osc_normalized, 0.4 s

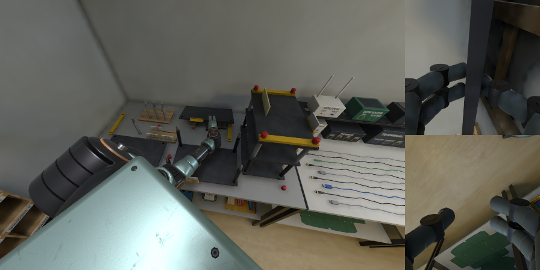R 227 -301 812, 9 -15 -98, 21 97 -12, 36, tips 0 -27 145, 12 26 147, -12 26 147. L 666 439 891, 72 62 -30, -23 -19 -95, 5, tips 0 11 141, 12 -11 144, -12 -12 144. Base. Head 40 50. Camera 112 50 1542, 49 41 -77, 64 -77 0

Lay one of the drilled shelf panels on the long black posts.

[0.000, 0.000, 0.000, 0.000, 0.000, 0.000, 0.42, 0.000, 0.000, 0.000, 0.000, 0.000, 0.000, 0.000, 0.000, 0.000, 0.047, 0.040, 0.247, 0.283, -0.321, -0.001, 1.00, 0.000, 0.013, 0.020, 0.000, 0.006, -0.002, 0.000, 0.007, -0.006, 0.000, 0.000, 0.000, 0.000, 0.000]
